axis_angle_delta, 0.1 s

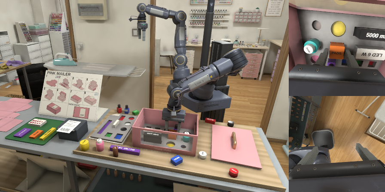R 345 -342 433, 0 0 -100, 0 -100 0, 110. L 400 455 68, 0 0 -100, 86 -51 0, 49. Base. Camera 788 1271 655, -25 -88 -40, -96 28 0

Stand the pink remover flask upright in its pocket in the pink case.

right position: 0.0 0.0 0.0; rotation: 0.46 -0.89 -0.01 0.1
left position: 0.9 1.1 3.0
